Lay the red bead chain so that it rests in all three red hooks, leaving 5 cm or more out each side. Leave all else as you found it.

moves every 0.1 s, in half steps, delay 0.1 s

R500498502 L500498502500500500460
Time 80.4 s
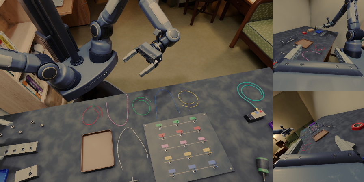C555 R376628287599507485484541410110e340565342 L488617362423517439439503579110e490566448

L496500500502498500460
L492502497504494498460
L485506492507490495500
L476510485511484493500
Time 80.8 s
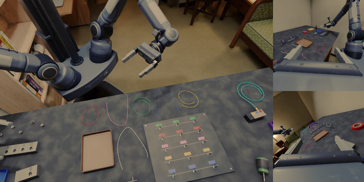C555 R376628287599507485484542411110e340565342 L487617361425519437436502577102e489565449

L466514480515480492460
L460516477517478490460
L459518473517476490460
L457522471519476490460
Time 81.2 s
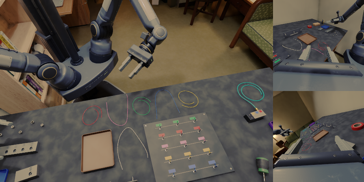C555 R376628287599507485484541411110e340565342 L479621355437532429425498566044e482560451

L455524469519476490463
L451526468518476488500
L451528468518476488500
L450532466519474490500
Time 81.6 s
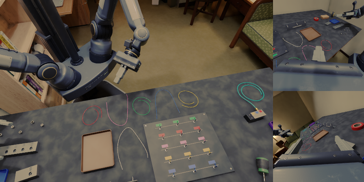C555 R376628287599507485484542411110e340565342 L469627347453546425414496551000e474555452

L448538464519474490500
L448544462517474490500
L452550460517476490500
L456560463519476490514
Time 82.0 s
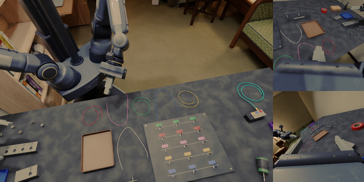C555 R376628287599507485484542411110e340565342 L458636338471560425406496533000e468553446

L465560470515478490500
L477556477513482491500
L488542486509488495500
L495528491504492496500
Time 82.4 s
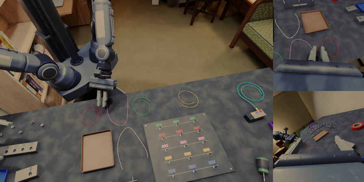C555 R376628287599507485484542411110e340565342 L451649332486570430402499519014e460554432

L500516498
hold
L500500504500500500500
hold
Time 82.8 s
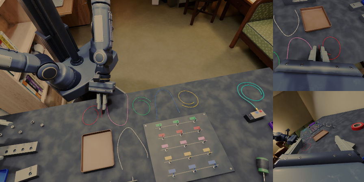C555 R376628287599507485484541411110e340565342 L451652331489571430401500516014e459556428

hold
L499504494
L498512484
L496520479
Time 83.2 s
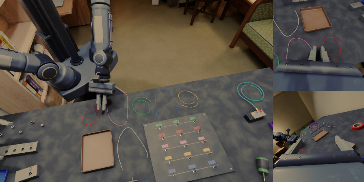C555 R376628287599507485484541411110e340565342 L450653329489571430401500516014e459556427

L496524481
R500498504 L498524486
L499518492
L498512498
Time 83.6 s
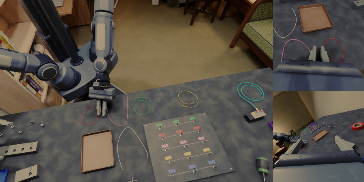C555 R376628287599507485484542411110e340565342 L450658325489571431401500516014e464561421

L500508502
L500504502
R500498502 L500502502
hold
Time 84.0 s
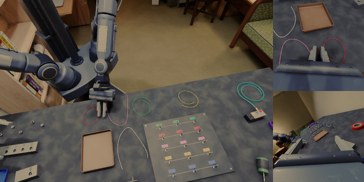C555 R376628287599507485484541411110e340565342 L450660325489571430401500516014e468563420

hold
L500502502500500500492
hold
hold
hold
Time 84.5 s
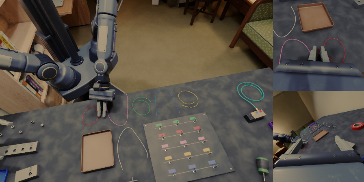C555 R376628287599507485484541411110e340565342 L450660325489571430401500516010e468563420

hold
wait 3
L500500502
L500498502
L500488502
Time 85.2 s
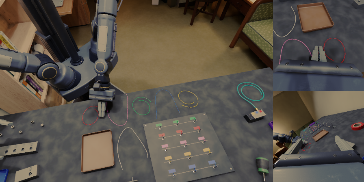C555 R376628287599507485484542411110e340565342 L450660325489571430401500516002e468563420

L500474502
L498454502
L498434504498500500500
L493412507494498501500
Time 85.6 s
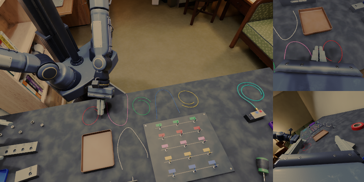C555 R376628287599507485484542411110e340565342 L450653325489571430401500516002e458558422

L493398509492498501500
L488392513490498501500
L486390514490498501500
L484390516488498501500
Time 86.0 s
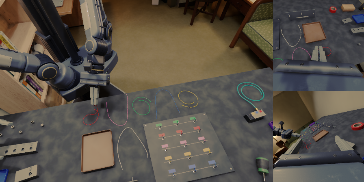C555 R376628287599507485484542411110e340565342 L447630327489566426401500515002e443551434

L484392516486498502500
L484392514486498502500
L484392514486500502500
L486392512488500501500
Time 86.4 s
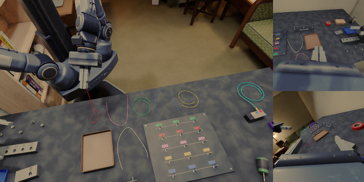C555 R376628287599507485484541410110e340565342 L444606330489558419401500513002e436547449

L493392509488498501500
L500394500490498501500
L509394491492498501500
L518408482494498501500
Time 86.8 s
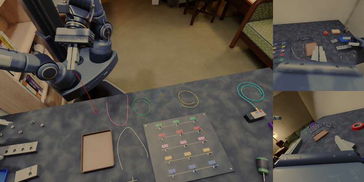C555 R376628287599507485484541410110e340565342 L443583331489551415401500512002e434547457

L523426473496498502500
L533448464498496500500
L537468458498496500500
L544486453
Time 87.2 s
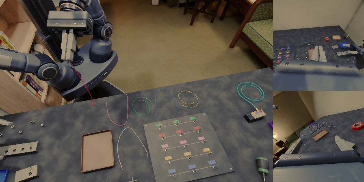C555 R376628287599507485484541411110e340565342 L449568324491549413401500510002e432547451

L548496449498496500500
L553500444
L555500440500496500500
L558500438500494500500
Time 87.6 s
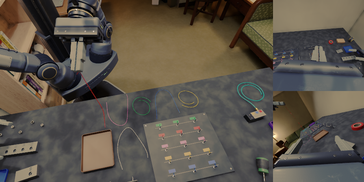C555 R376628287599507485484541411110e340565342 L460568311493549413400500508002e435550437

L555502440
L549502447498496500500
L546502451
L537504458498496502500
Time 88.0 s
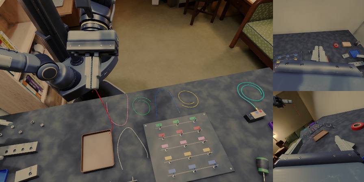C555 R376628287599507485483541411110e340565342 L471568298497549413400500504002e440557420

L532504466
L525500475498498500500
L520502480
L514502488
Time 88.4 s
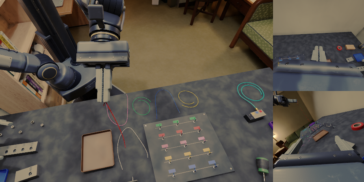C555 R376628287599507485484542411110e340565342 L478570290498549413400500502002e447564410

L509500491500498500500
L504498496
hold
L500498504498500500500
